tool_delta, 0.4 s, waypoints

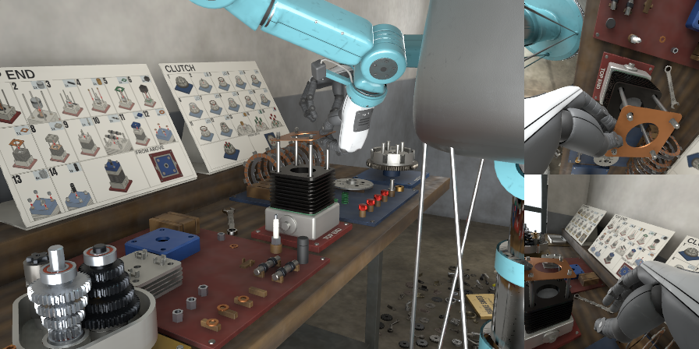R 133 130 1098, -14 86 -49, -98 -19 -5, 21, tips 15 29 125, 21 65 125, 4 65 125. L 115 143 913, -38 21 90, -22 -97 14, 0, tips 14 -43 123, 21 -52 125, 4 -53 125. Base. Camera 340, 0 23 97, 100 1 0

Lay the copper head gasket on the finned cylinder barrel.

R500500500500500500499t501501500i500500500m500500500 L503479505500500500501t515456468i497531479m501521485 B500500500
